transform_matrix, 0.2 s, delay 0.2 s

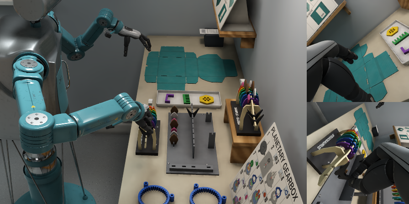R 474 -292 166, 43 1 -90, 19 98 10, 0, tips 15 39 123, 17 54 125, 6 45 63. L 471 307 187, 21 0 -98, -98 0 -21, 96, tips 15 12 123, 21 -106 124, 4 -106 125. Base. Camera 361 -1424 1013, 9 84 -54, 99 -11 0
right matrix: -0.881 0.187 0.434 0.474 0.212 0.977 0.009 -0.292 -0.422 0.100 -0.901 0.166; gripper: 0.000; thumb: 0.015 0.039 0.123; index: 0.017 0.054 0.125; middle: 0.006 0.045 0.063
left matrix: -0.003 -0.979 0.206 0.471 -1.000 0.002 -0.004 0.307 0.003 -0.206 -0.979 0.187; gripper: 0.096; thumb: 0.015 0.012 0.123; index: 0.021 -0.106 0.124; middle: 0.004 -0.106 0.125
base: 0.000 0.000 0.000

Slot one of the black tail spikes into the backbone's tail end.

right matrix: -0.884 0.185 0.429 0.470 0.209 0.978 0.011 -0.295 -0.418 0.100 -0.903 0.146; thumb: 0.016 0.048 0.121; index: 0.018 0.047 0.122
left matrix: -0.002 -0.979 0.205 0.471 -1.000 0.002 -0.002 0.308 0.001 -0.205 -0.979 0.187
